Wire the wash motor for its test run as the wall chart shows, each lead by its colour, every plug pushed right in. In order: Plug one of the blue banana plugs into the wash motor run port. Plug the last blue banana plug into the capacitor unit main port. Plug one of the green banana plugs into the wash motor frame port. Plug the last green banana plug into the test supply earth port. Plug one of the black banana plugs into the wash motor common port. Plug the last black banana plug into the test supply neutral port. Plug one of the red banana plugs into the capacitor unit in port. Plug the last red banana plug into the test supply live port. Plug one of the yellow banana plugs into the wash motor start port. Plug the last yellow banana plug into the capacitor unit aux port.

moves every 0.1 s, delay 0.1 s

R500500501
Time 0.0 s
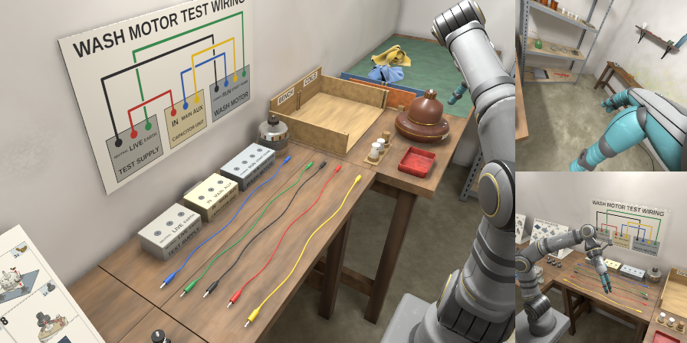C537 R614588429508595529600492499081t513490603i518589604m503589605e583577341

Rm500499500
Ri498500500m500484499
Ri496500500m500463488
Ri496500500m501453468
Ri497500500m502465463
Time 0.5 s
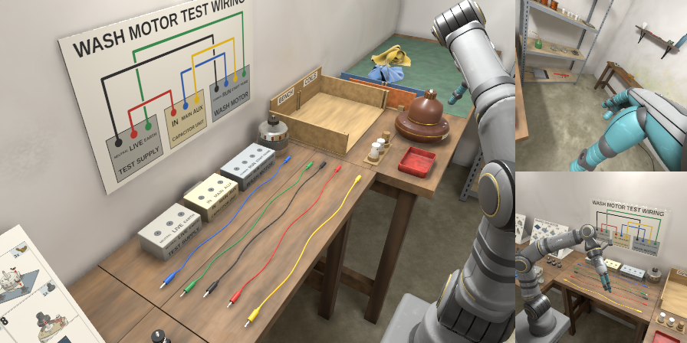C537 R614588429508595529600492499068t513490603i514589604m504552592e583577341

Rm501485473
hold
Rm500499494
hold
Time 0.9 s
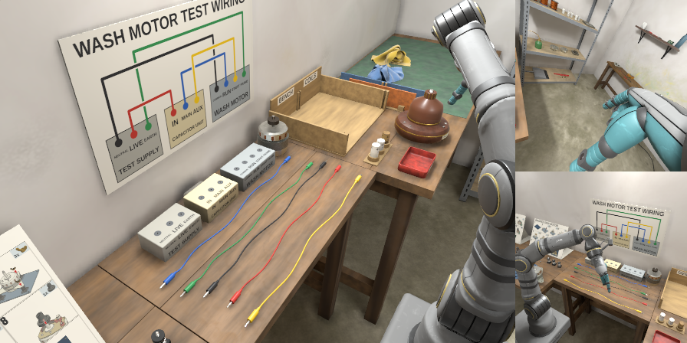C537 R614588429508595529600492499061t513489603i513589604m505537565e583577341

R499498501
R499493501e500493500
R499485501e500485500
R499476501e500477500
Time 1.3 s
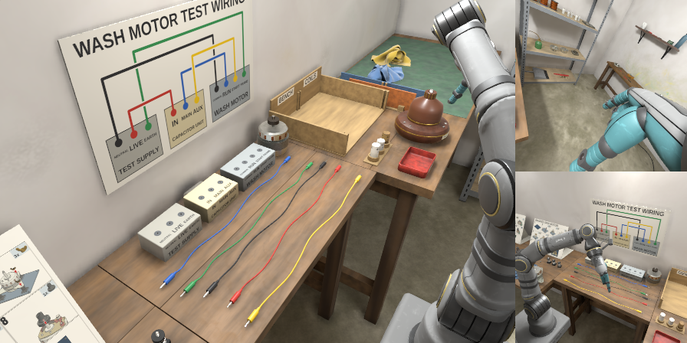C537 R614585429508595529600492499060t513489603i513589604m505536563e583576341

R500469500e501472501
R500465500e501470502
R500466501e501470502
R499468501e501470501
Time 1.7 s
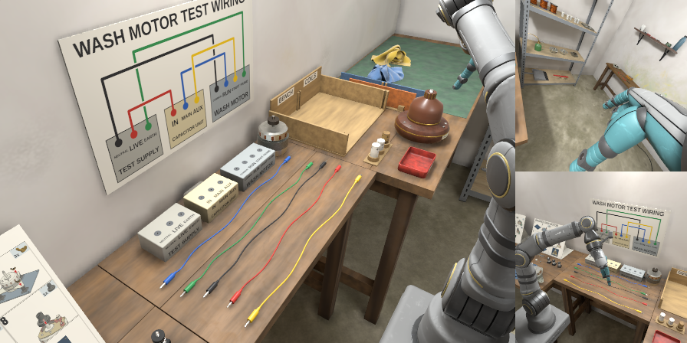C537 R614576429508595529600492499060t513489603i513589604m505536563e583567341

R499470501e500470500
R499470501e500470500
R500469501e500470500
R500470501e500470500
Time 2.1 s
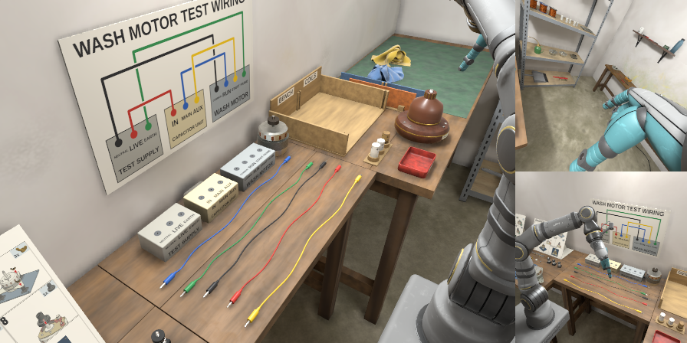C537 R614567429508595530600492499060t513489603i513589604m505536563e583558341

R500471501e500470500
R500471501e500470500
R499470501e500470500
R499472501e499470499
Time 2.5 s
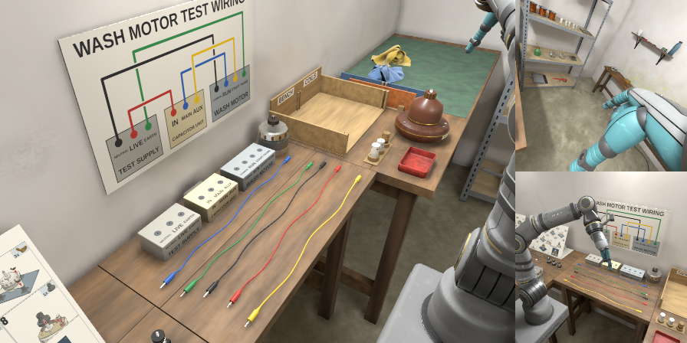C537 R614557429508595529600492499060t513489603i513589604m505536563e583549341

R499478501e498472497
Re498480497
R500493500
hold
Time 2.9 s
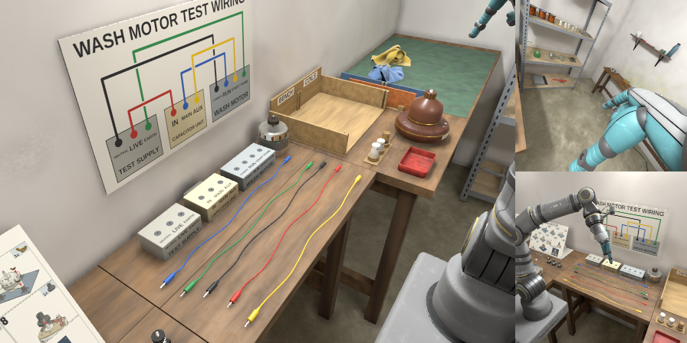C537 R614553429508595529600492499060t513489603i513589604m505536563e583542341

hold
hold
hold
hold
B503492501
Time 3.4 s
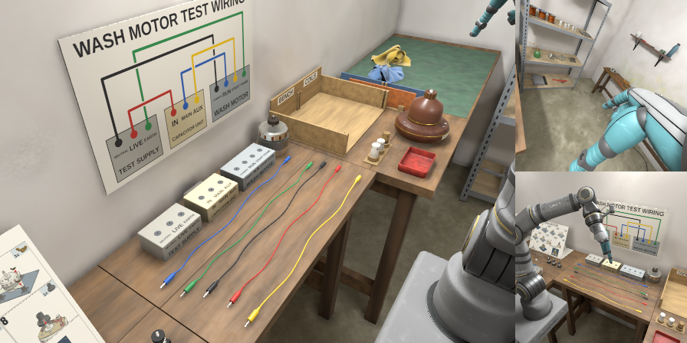C537 R614553429508595529600492499060t513489603i513589604m505536563e583542340

B509478503
B515463505
B519453507
B519451507
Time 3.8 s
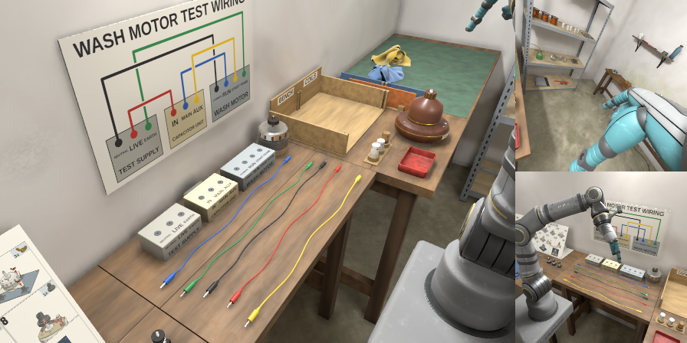C537 R617553445507595530600492501060t513489603i513589604m505536563e586542354

B517456506
B513467504
B507483503
R498499498
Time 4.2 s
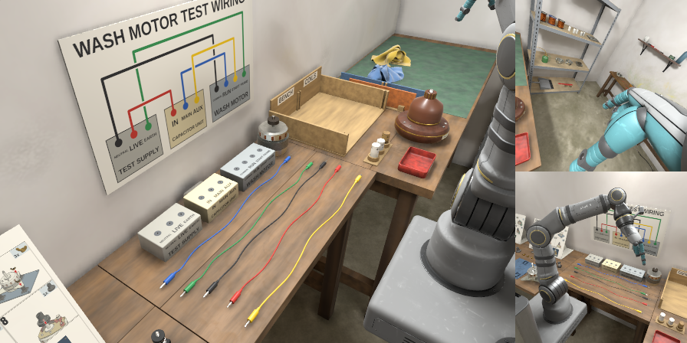C537 R619553458507595529600492502060t513489603i513589604m505536563e590542367

hold
hold
hold
hold
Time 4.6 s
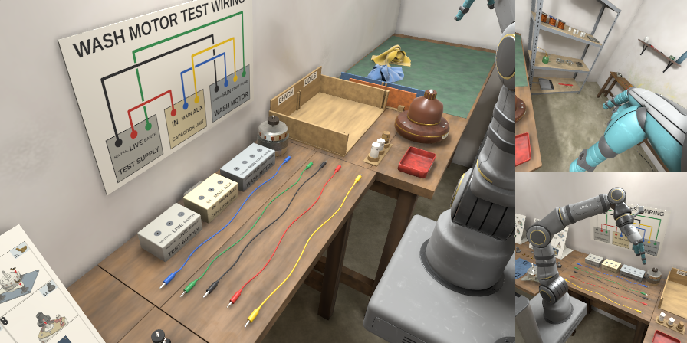C537 R618553456507595530600492502060t513489603i513589604m505536563e589542367

R498501503499498500500
R496506509498492500500
R491514519495483500500
R484523531492472499500
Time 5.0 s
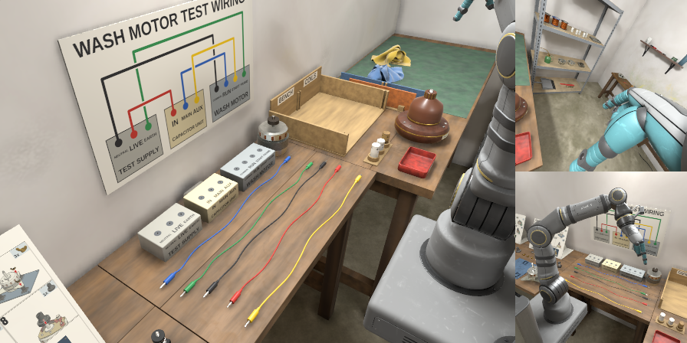C537 R617554458505596528599492508060t513489603i513589604m505536563e590542368

R475534543489461498500
R463545553487449496500
R451556559487439494500
R436565561488431491500
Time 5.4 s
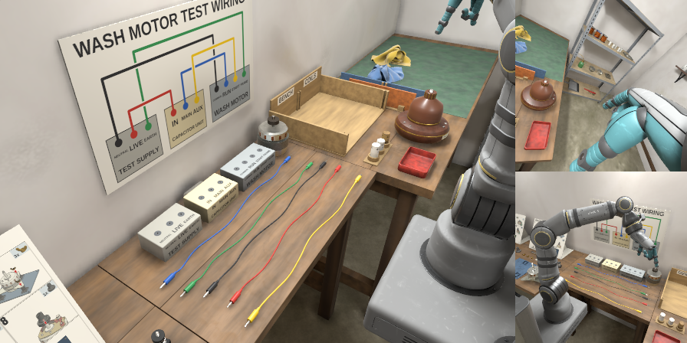C537 R609566472498599516585493552060t513489603i513589604m505536563e594541372

R423574559491425488500
R411581554495421485500e506504536
R401587545500419482500e499507539
R395590534505420479500e490509540
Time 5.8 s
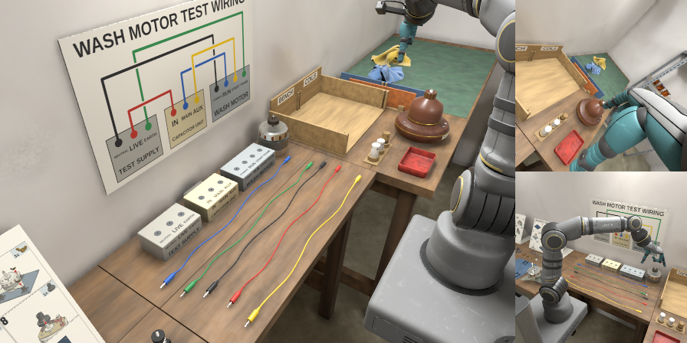C537 R586588488503600506524493597060t513489603i513589604m505536563e597542383

R391592523511421476500e482512540
R395588511517427475500e475514536
R403583500522433475500e470515532
R413576491525440475500
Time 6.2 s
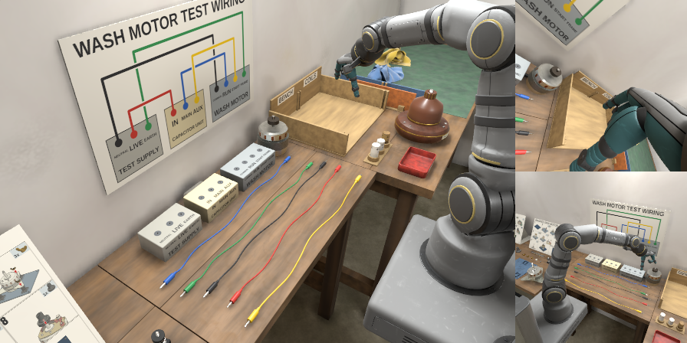C537 R552618495517594530439486578060t513489603i513589604m505536563e591546394

R424567484527447475500e465516521
R436557481527455477500e465516515
R448547479526462479500e467515510
R460537481524470482500e472513507
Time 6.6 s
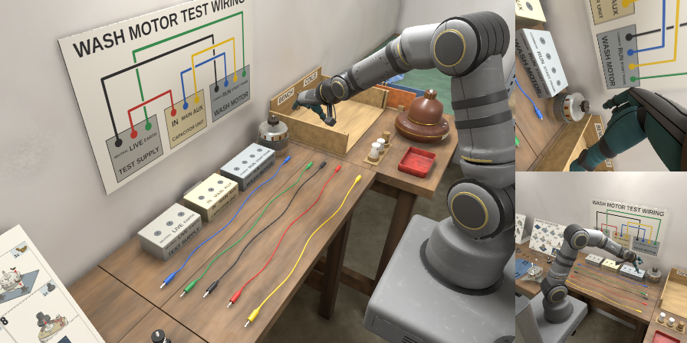C537 R532634492516577562408490537060t513489603i513589604m505536563e581551400

R471527484520477486500
R480518488515484490500
hold
hold
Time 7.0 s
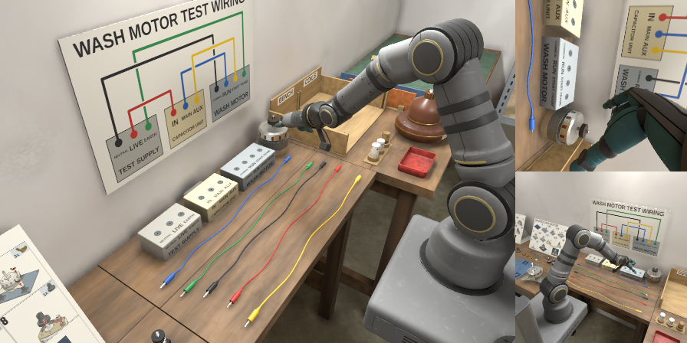C537 R526639489513565575402496520060t513489603i513589604m505536563e575554401

R498502499
hold
hold
hold
R500506503t500503501i500497501
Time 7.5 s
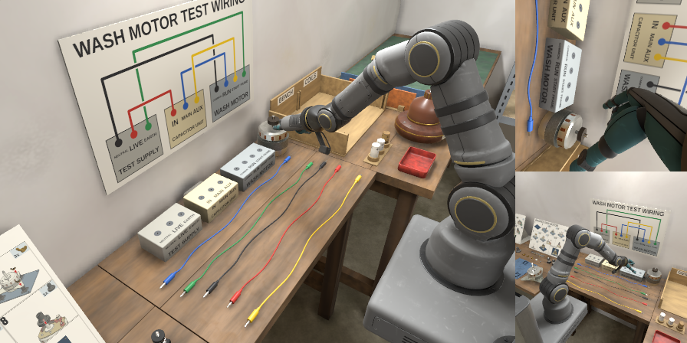C537 R525640488512564576402496519060t513489603i513589604m505536563e574554401

R500514507t500509501i500492501
R499528514500499500500t500511501i500489501
R498540520t500512500i500487500
R498551525500498500500t500511500i500488500
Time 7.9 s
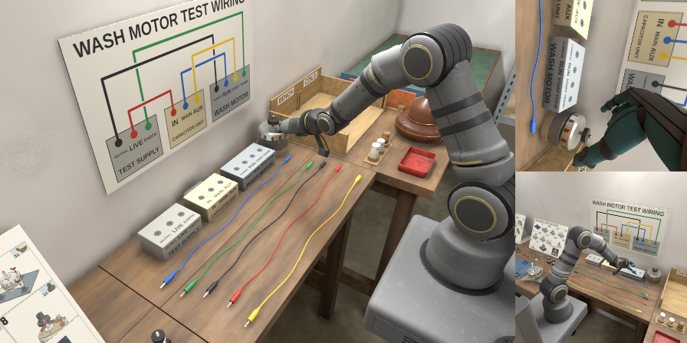C537 R525646491512564576402496518043t513501605i513577605m505536563e572558406

R498558528500498500500t500512500i500487500
R498558528t500514500i500487500
R499554526500498500500t500512500i500489500
R499543521t500509500i500495500
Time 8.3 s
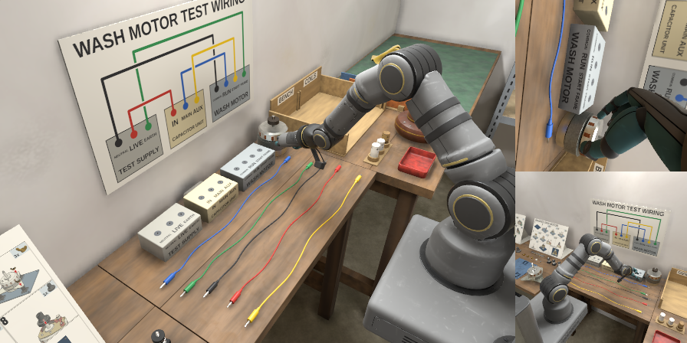C537 R525665501511565576401497517018t513517605i513560605m505536563e568571417

R499532515t500502500i500496500
R500519509501499500500t500503500
Rt500505499i500492499m500500499
Rt500502500i500499500
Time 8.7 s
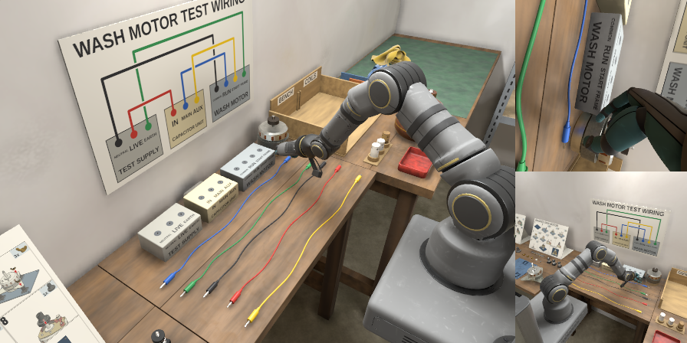C537 R524671504510564576401497516013t513521605i513557605m505536562e567578421

hold
hold
R500504506499502500500t500502500i500499500m500500501
R500510513499504500500t500505499i500496499m500501500
R501518522499506500500t500502500i500499500
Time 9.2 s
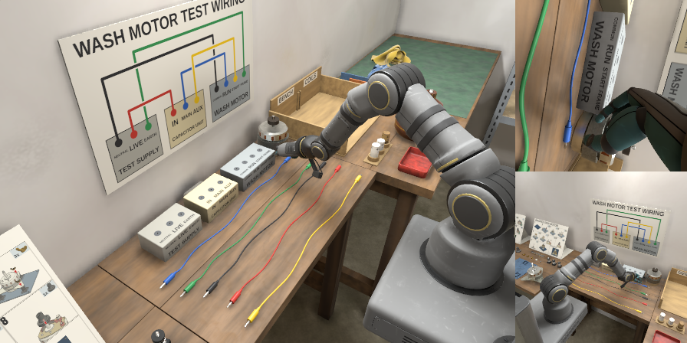C537 R525672504510564576401497516011t513522605i513556605m505536562e567580422

R501524527500508500500t500505499i500496499
R501527525500507500500t500499500i500501500m500500501
R501526519500506500500
R501520512500506500500i499502501
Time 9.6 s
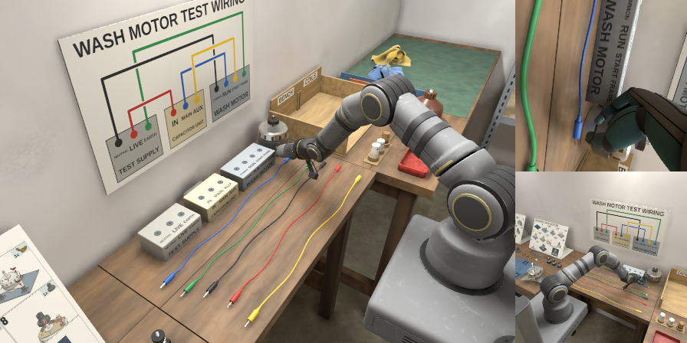C537 R525679512516565575403497523008t513525604i513554605m505537562e565590425

R501514505500507500500
R500507501500512500500
R500504498500517500500
R500501496500520500500
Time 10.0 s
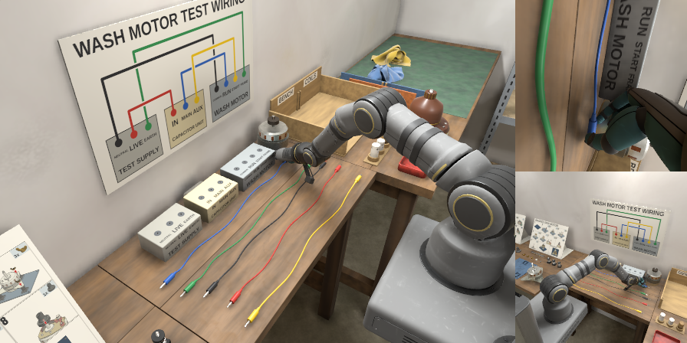C537 R526683514522565573405497532010t513523604i513555606m505537563e560594423

R500500495501520500500
R499499496501517500500
R499500497501513500500
Rt501499501
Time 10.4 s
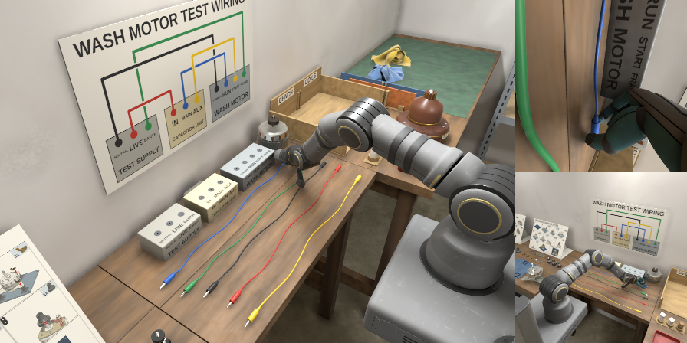C537 R526684512536565567413497549010t512524604i513555606m505537563e551598416

hold
Ri500502500
hold
Rt502499500
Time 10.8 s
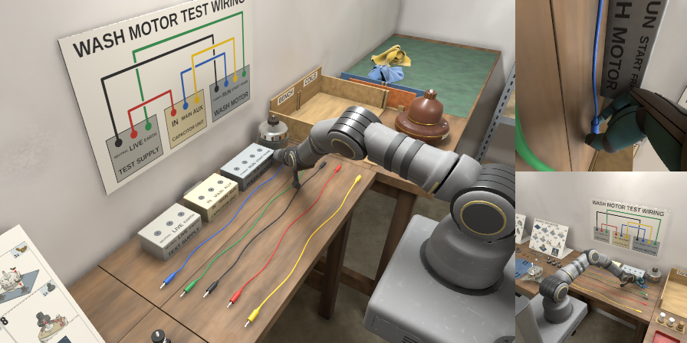C537 R526684512539564566415496553009t512524605i513554605m505537563e549599414

Ri500503500
Rt502498500
Rt501505500i500496500
hold
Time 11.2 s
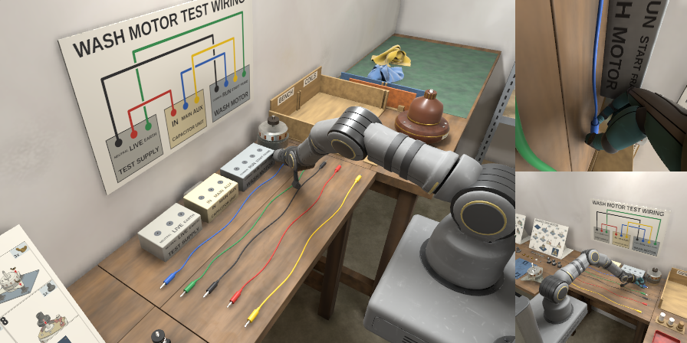C537 R526684512539564566415496553009t512524605i513554605m505537563e549599414

Rt501506500i500496500
Rt500506500i500495500
Rt501505500i501495500
Rt501503499i500498499
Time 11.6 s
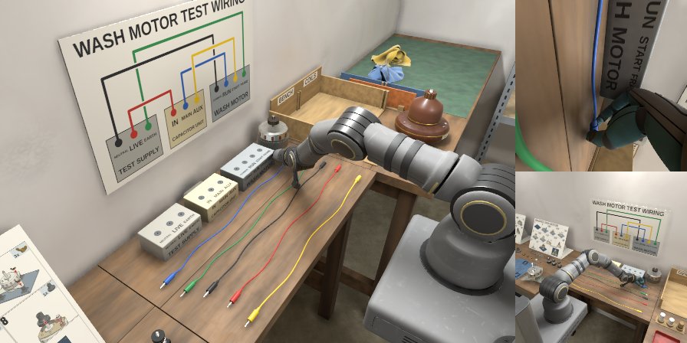C537 R526684512539564566416496553002t512528605i513550606m505537562e549599414

Rt501506497i501494497m500500498
Rt502510496i502491496m500500497
hold
Rm500500497
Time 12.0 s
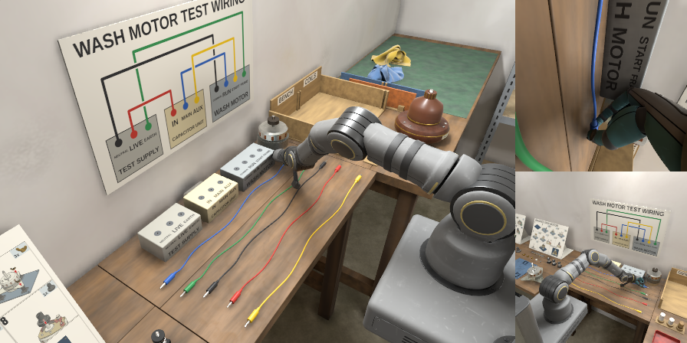C537 R526684512539564566416496553001t512529604i514549605m505537560e549599414

Ri501492497
Rm500500497
hold
R500501500
R500497500m500500498e502496501
R500491500e502491500
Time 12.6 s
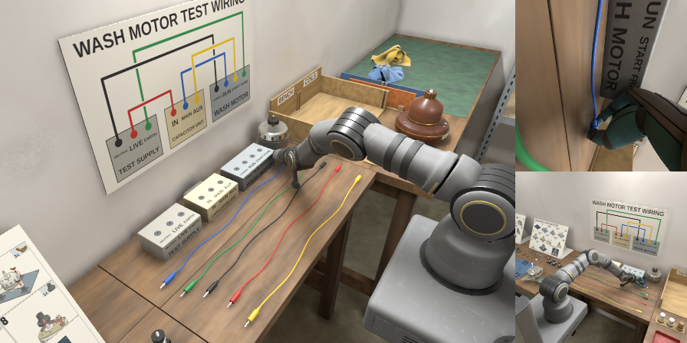C537 R526684512539564566416496554001t512530604i514549605m505537556e549599414

R501480499499502502500e503481499
R501468497499504505500m500500498
R501461493498507509500
R500457490497509513500
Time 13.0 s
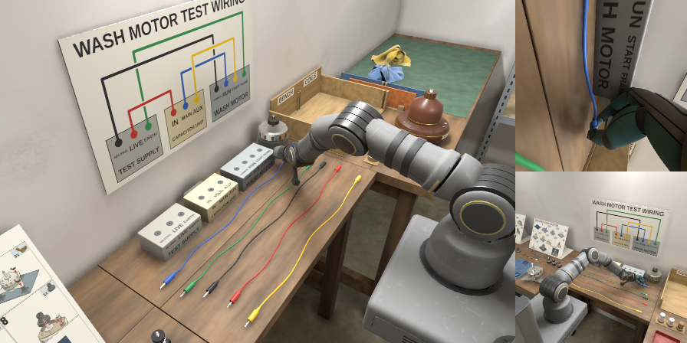C537 R526678511539566565417495555001t513530604i514549605m505537554e550592413

R500459489496511515500m500501499
R500462489496511516500
R501468490496509514500
R501475492497507511500
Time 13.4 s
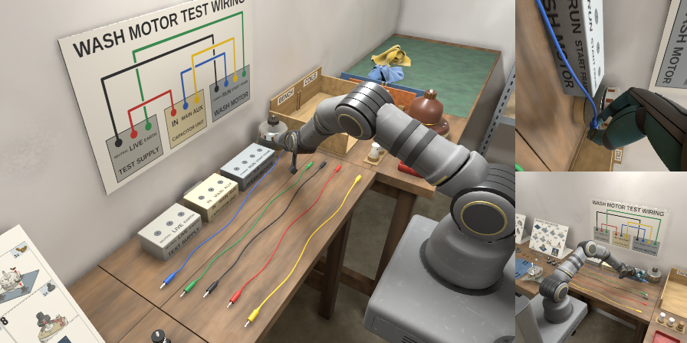C537 R526666508535573558425485564001t513530604i514549605m505538553e551581409

R501484495498505507500
R501491497
hold
hold
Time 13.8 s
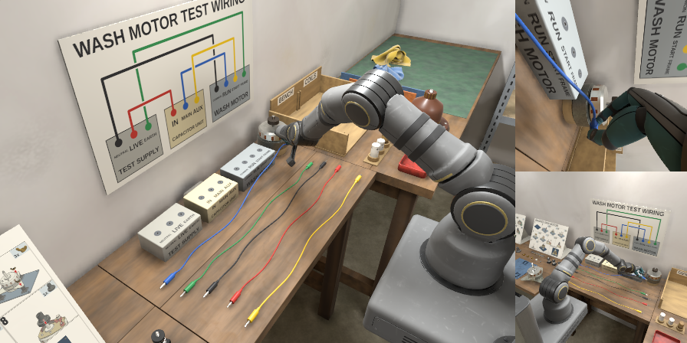C537 R526661506532577555429480568001t513530604i514549605m505538553e552577408

hold
hold
R500498498499503504500
R499496495498506508500
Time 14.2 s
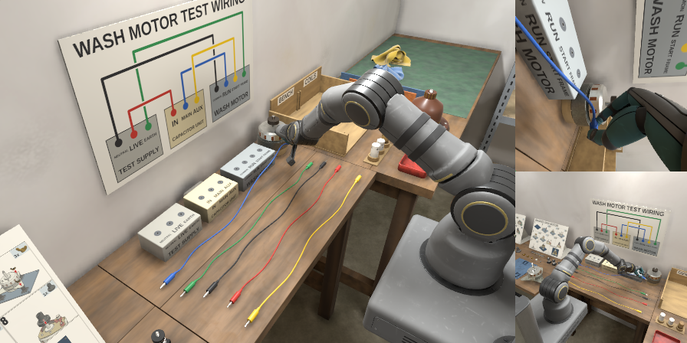C537 R526661506532577555430480569001t513530604i514549605m505538553e552577408

R499492490496511516500
R498489486495515522500
R499487483493519528500
R499486481492521531500
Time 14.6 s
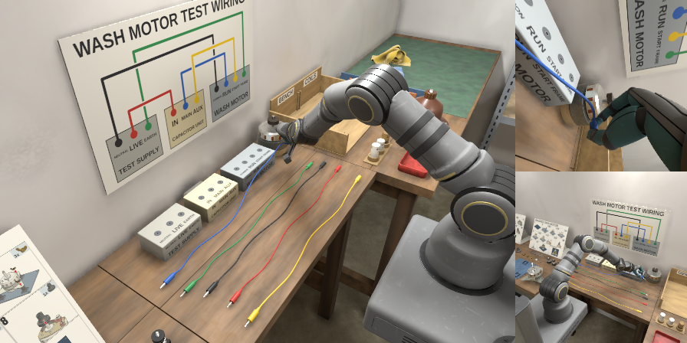C537 R525659502522585548445471578001t513530604i514549605m505538553e554573406

R499486480492522533500
R497486479492523533500
R495488478492523533500
R493489478492523533500
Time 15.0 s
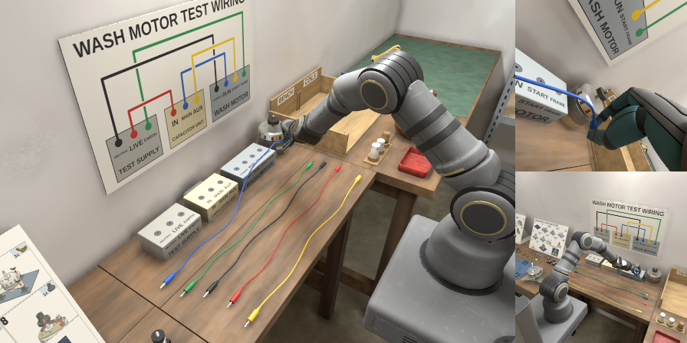C537 R524655496502592538476463590001t513530604i514549605m505538553e558567404

R491491479491523534500
R490493479491523534500
R487494479491523534500
R485496479492523534500
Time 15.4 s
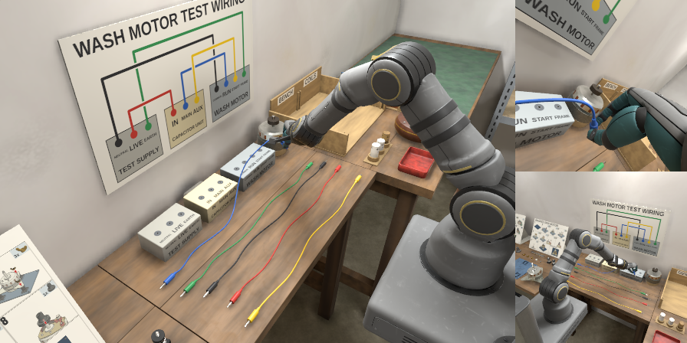C537 R519652488474591533515470594001t513530604i514549605m505538553e561563403

R483497480492524534500
R480498483492523533500
R471501490492522532500
R461504500492520530500
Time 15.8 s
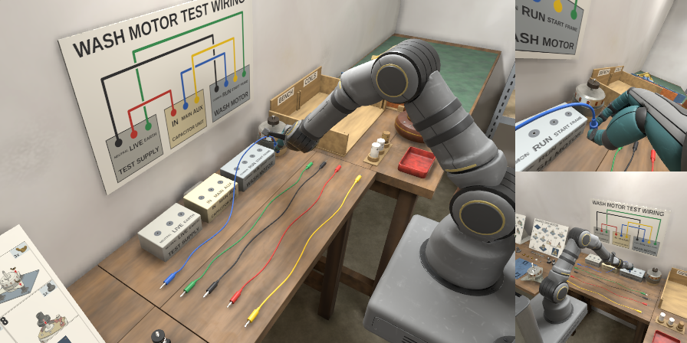C537 R512651484452580535545488589001t513530604i514549605m505538553e562562402

R452508513494516523500
R449512523496511516500
R453516526498506509500
R461520524499503505500
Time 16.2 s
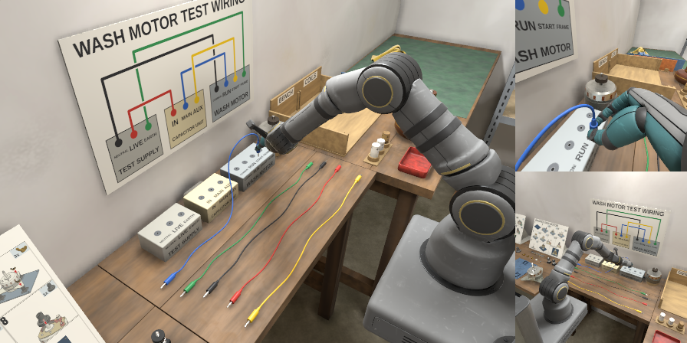C537 R498654489443573539556500583001t513530604i514549605m505538553e556572407

R473521518
R482520512
R491514507
R496508504
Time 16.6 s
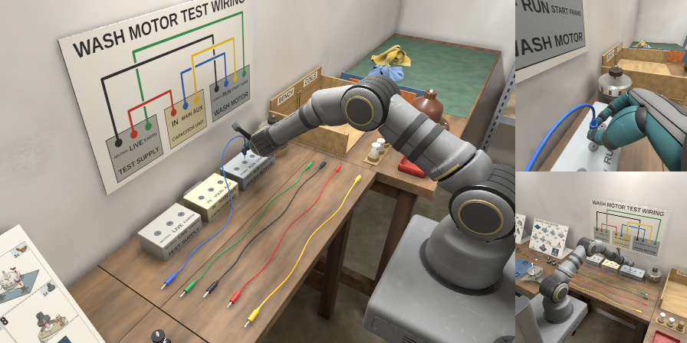C537 R491660493443572539557501582001t513530604i514549605m505538553e552582411

hold
R500501501
hold
Rt503509497
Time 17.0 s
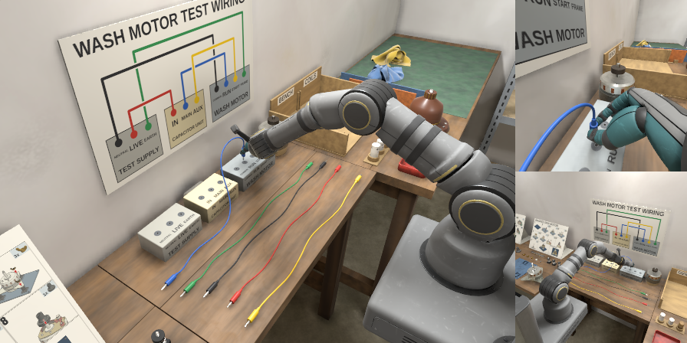C537 R491661494442572539557501582001t513530604i514549605m505538553e552583411

hold
hold
hold
R502501499
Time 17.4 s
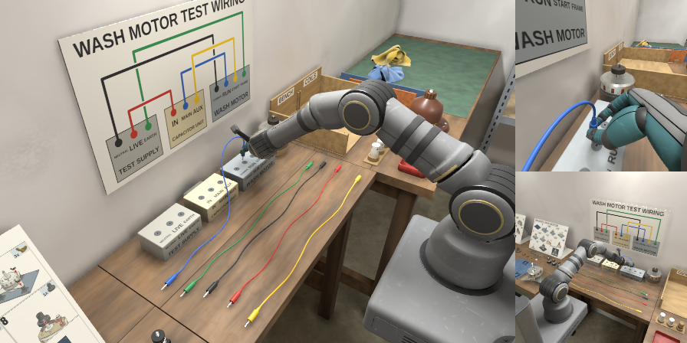C537 R491661494442572539557501582001t514530604i514549605m505538553e552583411

R504503497t501508498
R504503497
hold
hold
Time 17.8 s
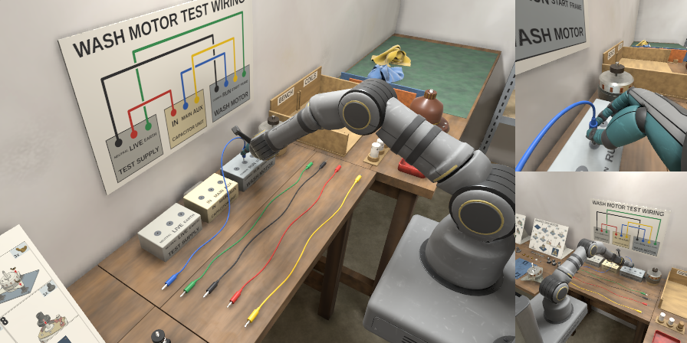C537 R492662493442572539557501582001t514529604i514549605m505538553e552582411

R501500500
Rt500509497
hold
hold
R500500500500500498500
